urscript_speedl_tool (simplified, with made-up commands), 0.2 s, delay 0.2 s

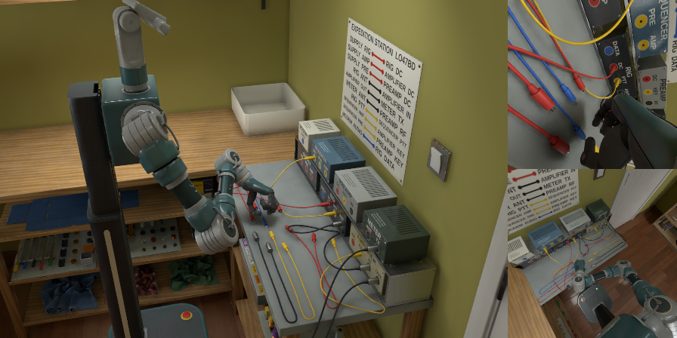R 23 1001 1379, 11 84 -53, 98 0 20, 9, tips 18 29 107, 18 64 108, 7 44 74, -10 40 66, -22 39 60. Base. Camera 1031, -1 51 86, 100 1 0

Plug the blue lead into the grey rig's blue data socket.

speedl(in_tool([0.002, -0.001, 0.003, 0.01, 0.01, 0.01]), a=5)
rq_move(230)
set_thumb([0.000, 0.000, 0.000])
set_index([0.000, 0.000, 0.000])
set_middle([0.000, 0.000, 0.000])
set_ring([0.000, 0.000, 0.000])
set_little([0.000, 0.000, 0.000])
set_base([0.000, 0.000, 0.00])
